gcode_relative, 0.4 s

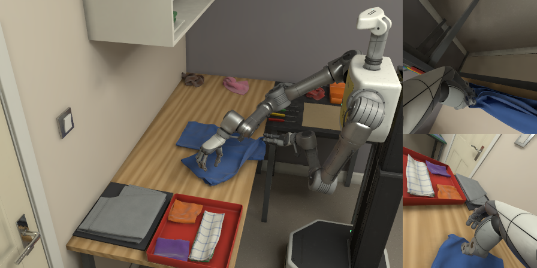R 671 203 100, 4 3 -100, 76 65 5, 43, tips 14 21 134, 25 80 135, 6 81 135, -12 81 132. L 463 -181 33, 99 10 9, -13 74 66, 0, tips 18 -47 135, 27 -56 136, 8 -55 135, -11 -51 132. Base. Camera 359 1663 1195, 20 -83 -53, -97 -24 0

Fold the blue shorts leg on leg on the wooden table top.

T1 G91 G1 X5.2 Y6.5 Z-13.8 A0.2 B0.0 C0.8 S43.0
